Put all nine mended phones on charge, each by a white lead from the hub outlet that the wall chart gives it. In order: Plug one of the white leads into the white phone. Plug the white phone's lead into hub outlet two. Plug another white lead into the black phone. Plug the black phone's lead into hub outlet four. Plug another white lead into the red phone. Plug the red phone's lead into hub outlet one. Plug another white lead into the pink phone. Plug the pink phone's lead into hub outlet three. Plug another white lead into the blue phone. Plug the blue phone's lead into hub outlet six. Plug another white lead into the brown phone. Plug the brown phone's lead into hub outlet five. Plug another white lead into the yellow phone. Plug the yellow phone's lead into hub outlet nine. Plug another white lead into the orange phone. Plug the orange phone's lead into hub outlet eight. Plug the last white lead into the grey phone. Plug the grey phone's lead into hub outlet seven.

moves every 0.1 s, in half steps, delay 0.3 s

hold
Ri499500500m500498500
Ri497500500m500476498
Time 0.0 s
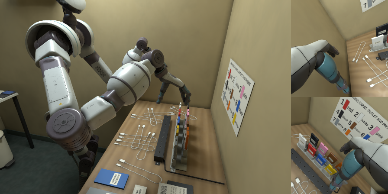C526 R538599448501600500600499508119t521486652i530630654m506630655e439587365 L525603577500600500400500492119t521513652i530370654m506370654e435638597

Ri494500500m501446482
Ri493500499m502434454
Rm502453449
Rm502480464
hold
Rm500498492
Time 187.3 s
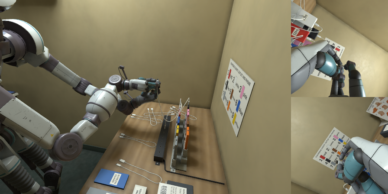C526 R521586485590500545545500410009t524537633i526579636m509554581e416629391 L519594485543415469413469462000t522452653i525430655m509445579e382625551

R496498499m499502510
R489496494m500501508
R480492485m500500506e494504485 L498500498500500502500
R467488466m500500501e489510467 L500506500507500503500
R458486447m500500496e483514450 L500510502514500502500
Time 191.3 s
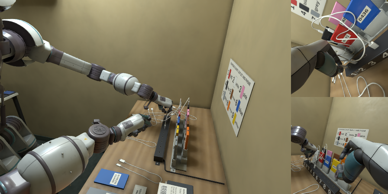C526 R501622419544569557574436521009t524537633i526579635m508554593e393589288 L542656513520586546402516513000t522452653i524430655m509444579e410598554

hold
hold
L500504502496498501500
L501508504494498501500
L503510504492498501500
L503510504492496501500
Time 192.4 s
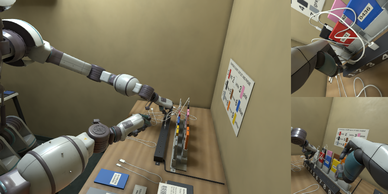C526 R501622419544569557574436521009t524537633i526579635m508554593e393589288 L543660514518590541402515509000t521452653i524430655m509444579e410599554

L503504504
L500506498508500499500
L497508490520500495500
L496510486527500492500
L496512486527500490500
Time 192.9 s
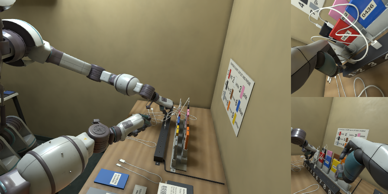C526 R501622419544569557574436521009t524537633i526579635m508554593e393589288 L544660515518590540402515509000t521452653i524430655m509444579e410599553

L497510490517500493500
hold
hold
hold
L498508502499496496500
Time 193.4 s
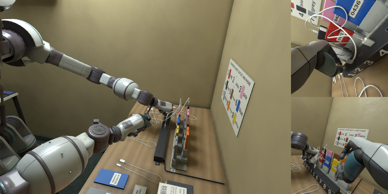C526 R500622419544569557574436521009t524537633i526579635m508554593e393589288 L543661513523580555403519512000t520452653i524430655m509444579e411601549

L496508503499494494500t503485495i503517494
L496510501499496494500i503518494e498504500
L498512500
L498512502500500498500t503485495
L498512502500500498500
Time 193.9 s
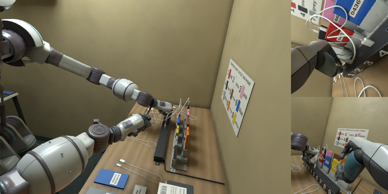C526 R500622419544569557574436521009t524537633i526579635m508554593e393589288 L543661513524580555403522510000t520452653i524430655m509444579e410602549

hold
L501510504
hold
hold
L500514502500496500500t504482494i504521492
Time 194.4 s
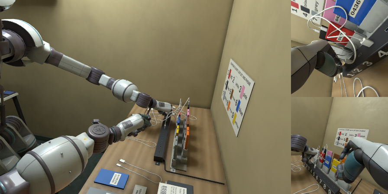C526 R500622419544569557574436521009t524537633i526579635m508554593e392589288 L543661513526579555404525509000t519451653i524429656m509444579e410603549

L502516502500492500500t504480492i504524490
L502520502500494498500t504479492i504525490
L500520502499496496500
L498522502
L496522503
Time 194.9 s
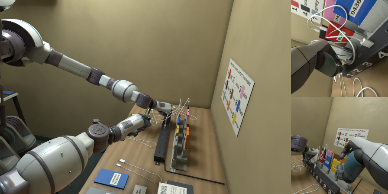C526 R500622419544569557574436521009t524537633i526579635m508554593e393589288 L543662513524579556404526506000t518450652i524430656m509444579e410604547

L499522506
L501522508
hold
L499516504
hold
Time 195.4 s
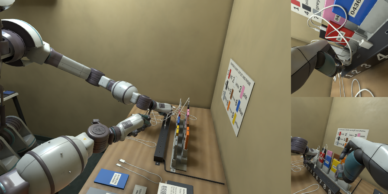C526 R500622419544569557574436521009t524537633i526579635m508554593e392589288 L543663513526579556404528505000t516449651i524429656m509444579e410605547

hold
hold
L501510504501504508500t507484494i504522491m500500501
L501506504502508512500t506496498i501510495m500499504
L501502504502508512500t505509501i499496498m500502510
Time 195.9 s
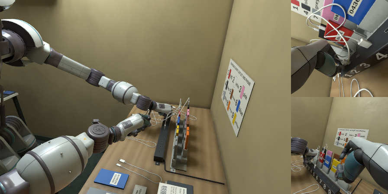C526 R500622419544569557573436521009t524537633i526579635m508554593e393589288 L543664512526579556404528505000t516449651i524429656m509444579e410605547

L498498502502508512500t504514502i498492500m500501508
R501500504497498505500 L500494498t504513502i499491501
R499498506494498511500 L497492492t501508501i499492501m500500503
R501498508489498520500 L494494487500500502500t500502500i500497500m500500503
R499502508486496526500e554426498 L491494483i500500499
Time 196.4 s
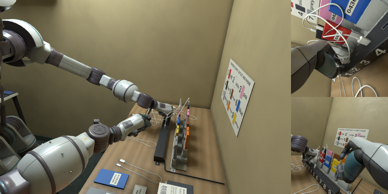C526 R501622419544570557574436521009t524537633i526579635m508554593e394588288 L543663513522580556403519511004t521460653i524424655m509445588e411602548

R501500510482494531500e553430504 L488490484500502500500i500501500m500500502
R500502512481494535500e554440512 L474488488500506500500i500501500m500500502
R498498514479494535500e555448520 L466480491500508500500
R496500517477494540500e557460528 L451478495500510500500
R497498521476492544500e566460539 L434470504502516500500
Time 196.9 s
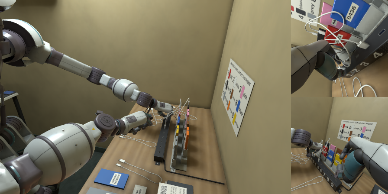C526 R500623421526584549584456531009t524537633i526579635m508554593e407572289 L541660509523580556403519513011t522464653i523420655m509445592e410602550

R497502523474490546500 L423466511502524502500
R500502526471490549500 L418460518502532502500e433458595
R500502526469492551500 L422454521502540500500e430442599
R498502527471492551500 L433450524502546500500
R494508529472488544500 L439450523502552502500
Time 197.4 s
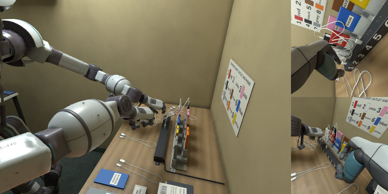C526 R498624425488595529591499542009t524537633i526579635m508554593e425561301 L524652509532579553406519529010t521464653i523420655m509445593e397596569

R491510538476482532500 L445446522502554502500
R483516547482476515500 L449446524502552502500
R472524559492466497500e532504556 L453452523500548502500
R463530568499460482500e522512541 L462460520500540502500
R456540575506456473500e513524532 L476472514498526502500
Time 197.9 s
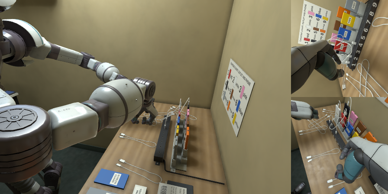C526 R495625433452588502577542548009t524537633i526579635m508554593e442557322 L508637514554576536429517568010t521464653i523420655m509445593e377576591

R451556578510454470500e506538527 L487486508498516502500
R453564580514454470500e502544526
R453572580516456473500e500552526
R456578573517460475500e496558527 L500502500
R461580566517466477500e492558525
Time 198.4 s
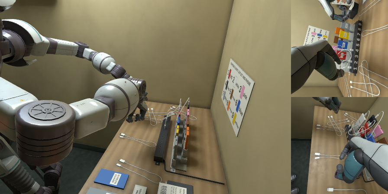C526 R484636452473596488559526576009t524537633i526579635m508554593e446564332 L500629517561576521450516585010t521464653i523420655m509445593e370563598

R464580556516472482500e490556526
R468576547512480486500
R477568538509486491500
R484556529507490495500
R488538518506494497500
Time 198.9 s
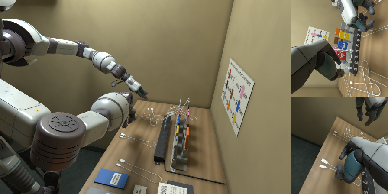C526 R474657470496600495533506594009t524537633i526579635m508554593e445579340 L500629517561576521450517585010t521464653i523420655m509445593e371563598

R493522509504496497500
R497510505
hold
hold
R488504502502506500500t500501500i500499500
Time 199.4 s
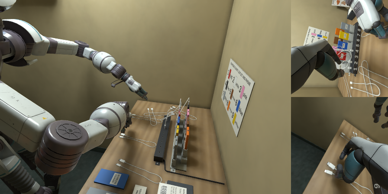C526 R471668476500600499526501597009t524537633i526579635m508554593e443585343 L500629517561576521450517585010t521464653i523420655m509445593e371562598

R474510504502510500500
R458518506500516500500
R453520509500518500500
R459526508500514500500
R473526506500510498500e484530502
